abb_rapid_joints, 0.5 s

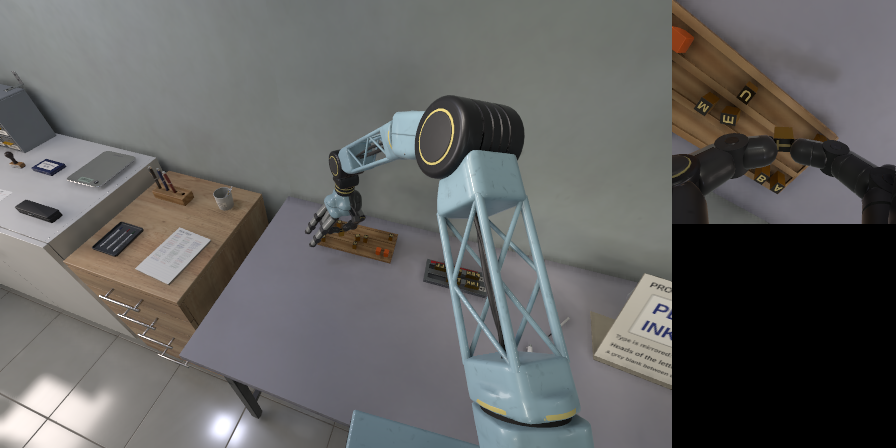R joints -18 55 19 80 -17 47 -84, 745 396 829, -2 4 -100, -56 83 5, 10, tips 0 -18 158, 30 109 169, 0 16 160, -30 107 170. Torso joints 494. Camera 17 225 1646, 67 17 -72, 25 -97 0
MoveAbsJ [-17.6,55.4,18.7,80.0,-17.1,47.4,-83.7], vmax, fine, tool0;
g_MoveTo 10.3;
Set_thumb [0.0,-18.0,158.3];
Set_index [30.3,109.0,169.5];
Set_middle [0.0,15.6,160.1];
Set_ring [-30.3,107.1,170.5];
Set_torso [493.9];

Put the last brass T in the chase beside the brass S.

MoveAbsJ [-8.9,48.5,20.0,93.4,-22.6,42.8,-98.9], vmax, fine, tool0;
g_MoveTo 0.0;
Set_thumb [0.0,-13.9,155.4];
Set_index [30.3,100.6,174.3];
Set_middle [0.0,7.7,155.8];
Set_ring [-30.3,98.8,174.9];
